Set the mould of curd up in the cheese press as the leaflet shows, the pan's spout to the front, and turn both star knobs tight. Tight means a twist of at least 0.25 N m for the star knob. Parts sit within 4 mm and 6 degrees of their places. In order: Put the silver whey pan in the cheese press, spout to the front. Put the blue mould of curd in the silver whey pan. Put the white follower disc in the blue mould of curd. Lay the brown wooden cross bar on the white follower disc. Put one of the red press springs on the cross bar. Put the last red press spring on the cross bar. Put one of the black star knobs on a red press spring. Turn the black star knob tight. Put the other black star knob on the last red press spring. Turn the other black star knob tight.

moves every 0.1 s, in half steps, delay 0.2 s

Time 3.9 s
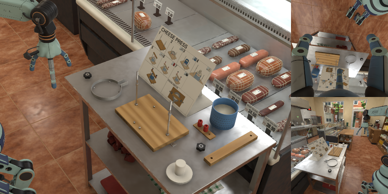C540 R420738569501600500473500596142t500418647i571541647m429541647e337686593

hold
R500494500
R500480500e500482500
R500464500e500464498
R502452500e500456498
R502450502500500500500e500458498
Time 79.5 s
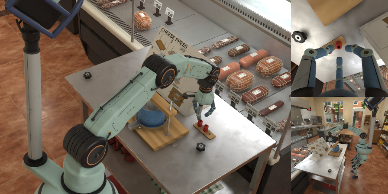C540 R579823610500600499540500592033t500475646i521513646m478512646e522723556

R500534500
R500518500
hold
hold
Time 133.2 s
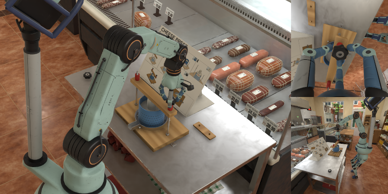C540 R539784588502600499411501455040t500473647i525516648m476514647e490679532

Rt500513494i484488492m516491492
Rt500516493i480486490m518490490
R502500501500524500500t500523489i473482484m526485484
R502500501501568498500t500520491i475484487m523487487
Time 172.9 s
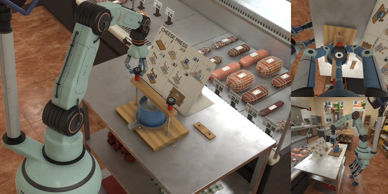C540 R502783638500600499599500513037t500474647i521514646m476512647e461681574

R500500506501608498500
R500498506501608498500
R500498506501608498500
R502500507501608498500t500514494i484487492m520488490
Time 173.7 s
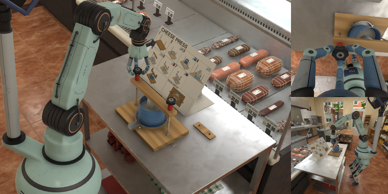C540 R502783639500600501509501400037t500475646i524515646m478515646e461681574

R500500503500426500500t500493500i504503500m493502500
R500500500500394500500t500493501i505501500m494502500
R500500500500390500500t500495501i505500500
R500500500500390500500i502499500m499500500
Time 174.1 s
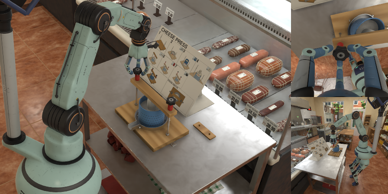C540 R502783639500600501503501400045t500471646i526518647m473516647e461681574

R500500500500390500500
R500500500500390500500t500499500
R500500500500390500500
R500500500499390502500
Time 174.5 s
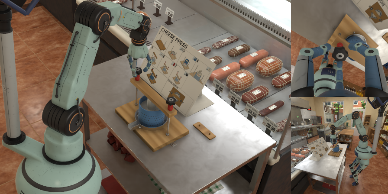C540 R502783639500600500576500435053t500466647i530518647m470518647e461681574

R500500500499390502500
R502500501500390500500
R500500500500390500500
R500500500500388500500
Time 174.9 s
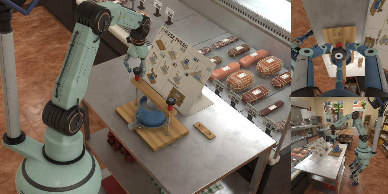C540 R502783639500600500600500502053t500466647i530517647m470518647e461681574

R500500500499388502500
R500500500499390502500
R500500500500392500500
R500500500500390500500
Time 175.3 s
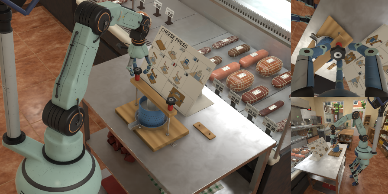C540 R502783639501600500557500582053t500466647i530517647m470518647e461681574

R500498500500388500500
R500500500500390500500
R500500500500390500500
R500500500500390500500
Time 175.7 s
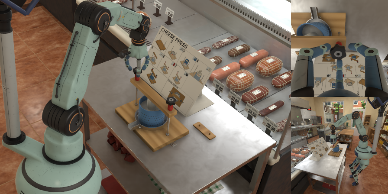C540 R502783639501600500478500598053t500466647i530517647m470518647e461681574

R500500500498390499500
R500500500498390499500
R500500500500392500500
R500500500500390500500
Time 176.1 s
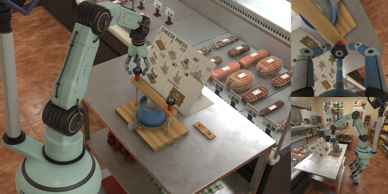C540 R502783639501600501413501549053t500466647i530517647m470518647e461681574

R500500500500390500500t500508500i493496500m507496500
R500500500500388500500t500512500i490494500m511494500
R500500500500402500500t500512500i490494500m511494500
R500500500500446500500t500512500i501499500m511493500
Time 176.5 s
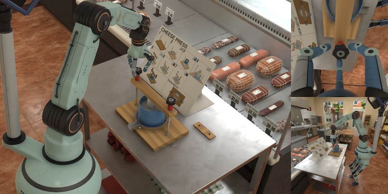C540 R502783639501600501405501469050t500467647i529517647m471517647e461680574

R502500501500484500500t500503499i496495498m503498499
Rt500508495i488490494m510494494
Rt500513493i479485490m517490490
R500500500500514500500t500516493i477484489m520488489
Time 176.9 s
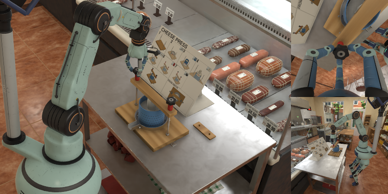C540 R502782639500600501428501431039t500476648i527518648m478513649e461680573

R502500501500556500500i479484490m519489490
R502500501500594500500t500515494m518490491
R500498500500608500500t500511496i484488494m513493494
R500500500500610500500t500513495i482488493m515491493
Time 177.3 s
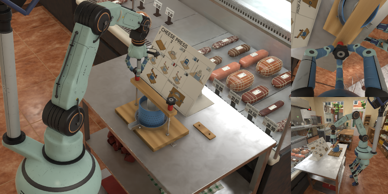C540 R502783639500600501417501445037t500476647i526517647m479512646e461681574

R498500499500610500500t500515494i479487491m516491492
R497500500500610500500t500517493i477487490m517490491
R497500500500610500500t500517493
R496500502500610500500
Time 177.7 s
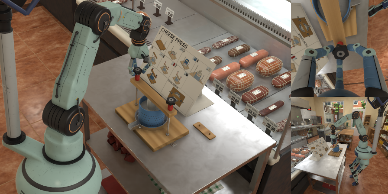C540 R503783639501600501403501524037t500475647i526516647m480512646e461681574

R496500502500610500500i479487490
R495500503503612500500
R495500503503610500500
R496500505502612501500i481488491m519494491
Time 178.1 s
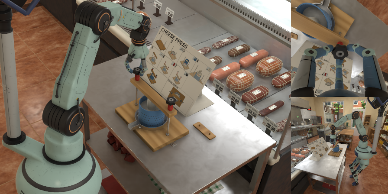C540 R503783639501600500452501588037t500473647i525515647m479510646e461681574

R495500506500610500500
R495500506501610498500
R495500509503612500500
R495498509503610500500
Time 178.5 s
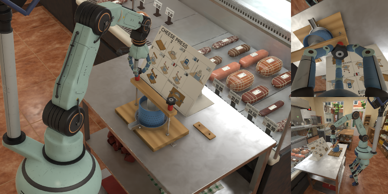C540 R503783638501600499522500597037t500473647i524515647m478510646e461681574

R496498510501610498500
R498500511501610498500i484486492m521494491
R499500510503610500500
R499498510503612500500t500518492i485485492m523494490
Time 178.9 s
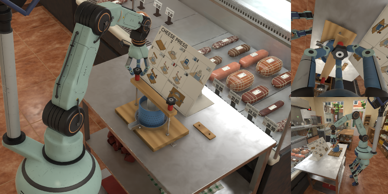C540 R502783638500600499587500549037t500473647i523516647m477510646e461681574

R501500511501610498500
R502500510501612498500
R502498510501610498500t500517493i484483491
R505498510501610498500
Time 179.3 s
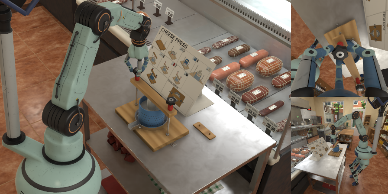C540 R502783638499600499591501459037t500475646i523517647m477511647e461681574

R503498508501612498500
R505498507501610498500t500511496i488489495m515495494
R506500505501610498500t500502499i497497499m503498499
R505500504501584498500t500498500i500501500m498500500
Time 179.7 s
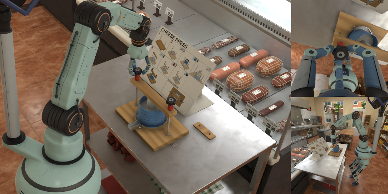C540 R501783639499600500531501405037t500476646i525517647m478513647e461681574

R505498504501500498500t500496500i502501500m496501500
R503500503500424500500t500493500i505502500m493503500
R502500501500394500500t500492500i507501499m493504499
R501500498500388500500i503499499
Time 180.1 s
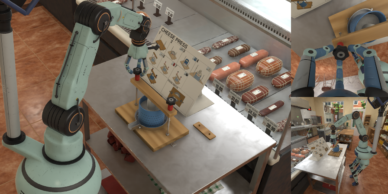C540 R502783639500600501484501401042t500473646i526519647m475514647e461681574

R501500498500388500500m498502499
R500500500500390500500i499498500m501500500
R499500502500390500500
R500500500500388500500
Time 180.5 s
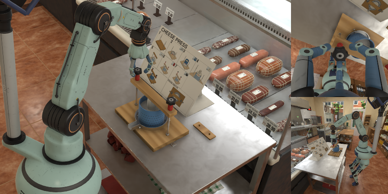C540 R502783639500600501562501421055t500466646i531519646m469518646e461681574

R500500500500390500500
R500500500500392500500
R500500500500390500500
R500500500500390500500
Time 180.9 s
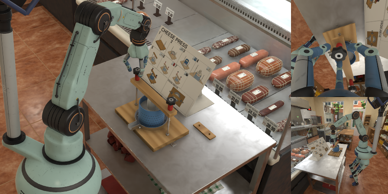C540 R502783639500600500600500493053t500466646i530518646m470517646e461681574

R500500500500390500500
R500500500498390499500
R500500500497390500500
R500500500499390502500
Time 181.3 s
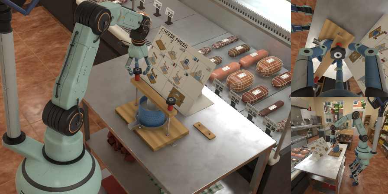C540 R502783639501600501573499569053t500466646i530517646m470517646e461681574

R500500500500390500500
R500500500500390500500
R500500500500390500500
R500500500500390500500
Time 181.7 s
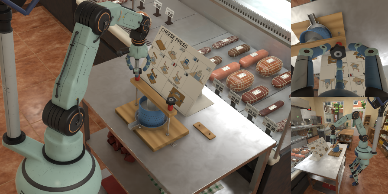C540 R502783639501600500498500600053t500466646i530517646m470517646e461681574

R500500500500390500500
R500500500500390500500
R500500500498390499500
R500500500498390499500
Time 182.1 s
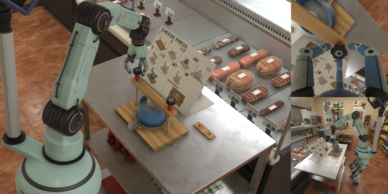C540 R502783639501600501425500566053t500466646i530517646m470517646e461681574

R500500500500390500500
R500500500499390502500t500508500i493496500m507496500
R500500500500390500500t500511500i490494500m510494500
R500500500500404500500t500511500i490494500m510494500
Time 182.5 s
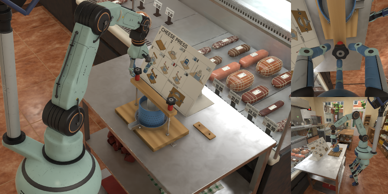C540 R502783639501600501401501489053t500466646i530517646m470517646e461681574

R500500500500444500500t500512500i501500499m510494500
Rt500501499i496496498m503499499
Rt500507497i488490495m510495495
Rt500511494i479486491m517490491
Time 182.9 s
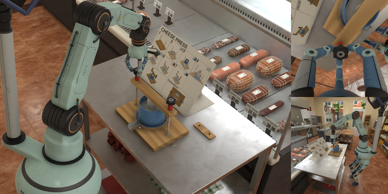C540 R502783639500600501428501431039t500475647i526517648m477513648e461681574

R500500500500514500500t500510496i483488493m515492493
R502500501500554500500i484490494m514493494
R502500501500592500500t500510496
R500500500500608500500i483491493m514492493
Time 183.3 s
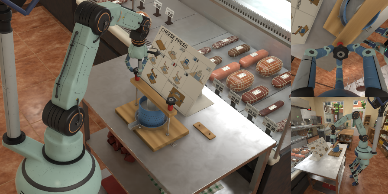C540 R502783639500600501426501433037t500475647i526515647m478513647e461681574

R499500502500612500500t500512495i481490492m515491492
R499500502500612500500t500514494i479489491m517490491
R499500502501610498500t500516493i477489490m518490491
R496500502501610498500i477490490
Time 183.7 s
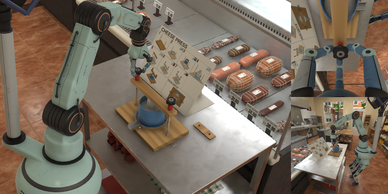C540 R503783639501600501400501503037t500475647i526515647m479512646e461681574

R496498502500610500500
R497498503502610501500t500516493i478491491
R496500505502610501500
R496498505500610500500
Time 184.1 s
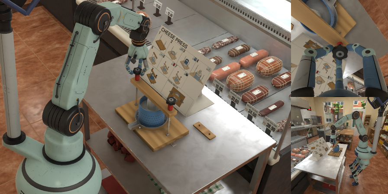C540 R503783639501600500434501576037t500474647i525514647m478511646e461681574

R496498505500610500500
R498500506501610498500i481491492m519493491
R496500507501610498500
R496498507503610500500
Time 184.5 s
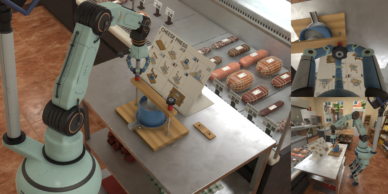C540 R503783638501600499511501599037t500473647i524514647m477509646e461681574

R498498509503612500500i483491492m521494491
R499498507501612498500
R499498507501610498500t500517493i484489492m522495490
R499498510501610498500
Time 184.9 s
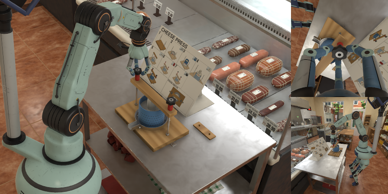C540 R502783638500600499581500558037t500473647i522515646m476509646e461681574

R501498508501610498500
R501498508503610500500
R502498507503612500500i485487492m523493490
R502498507501612498500
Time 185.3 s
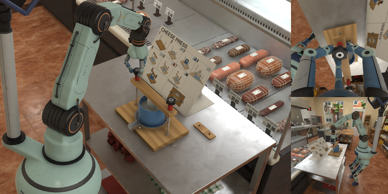C540 R502783638500600499599500490037t500474646i522516646m476510647e461681574

R502498507501610498500
R503498505501608498500
R503498505501610498500t500509496i488490495m515494494
R505498504501610498500t500502499i497498499m503498499
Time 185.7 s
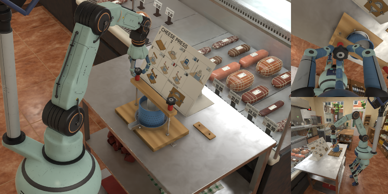C540 R502783639499600500550501414037t500476646i524516647m477513647e461681574

R503498503500582500500t500498500i500501500m498500500
R503500503500500500500t500496500i502502500m496501500
R502500501500426500500t500492501i504503500m494502500
R500500500500394500500t500492500i506501499m494503499
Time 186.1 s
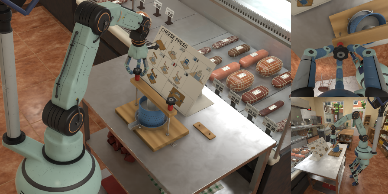C540 R502783639500600501478501402039t500475646i526517647m476514647e461681574

R500500500500388500500t500494500i503499499
R500500500500390500500m499502500
R500500500500390500500i500499500
R500500500500390500500
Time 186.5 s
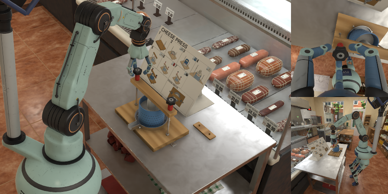C540 R502783639500600501544501410053t500467646i530519646m470516646e461681574

R500500500500390500500
R500500500499390502500
R500500500499390502500
R502500501500390500500
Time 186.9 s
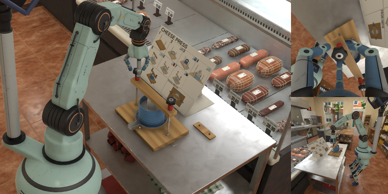C540 R502783639500600500596500472053t500466646i530518646m470517647e461681574

R500500500500390500500
R500500500500390500500
R500500500500390500500
R500500500499390502500
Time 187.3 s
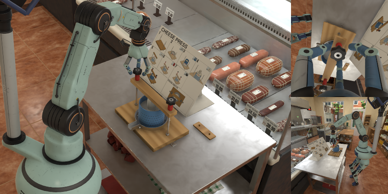C540 R502783639501600500585500552053t500466646i530518646m470517647e461681574

R500500500499390502500
R500500500500390500500
R500500500500390500500
R500500500500390500500
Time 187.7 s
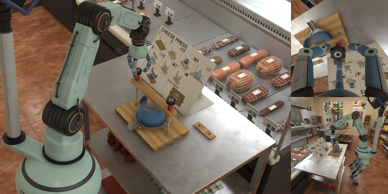C540 R502783639501600500518500598053t500466646i530518646m470517647e461681574

R500500500500390500500
R500500500500390500500
R500500500500388500500
R500500500500390500500
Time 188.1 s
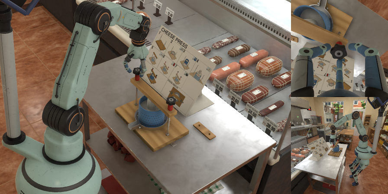C540 R502783639501600501440500580053t500466646i530518646m470517647e461681574

R500500500498390499500
R500500500498392499500
R500500500500390500500t500507500i493496500m507496500
R500500500500390500500t500511500i490494500m510494500
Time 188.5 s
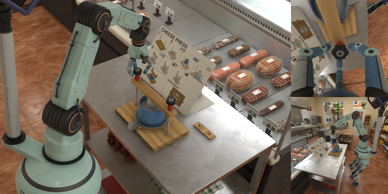C540 R502783639501600501400501509053t500466646i530518646m470517647e461681574

R500498500500402500500t500511500i490494500m511494500
R500498500500444500500t500511501i502499500m511494500
R502500501500482500500t500501499i497495498m502499499
Rt500506497i488490495m510495495
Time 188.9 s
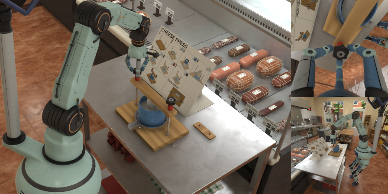C540 R502783639501600501423501436040t500474647i525518648m477513647e461681574

Rt500511494i479485491m516490491
R500500500500514500500t500515493i478484489m520488489
R502500501500556500500
R502500501500594500500t500514494i479486490m518490491
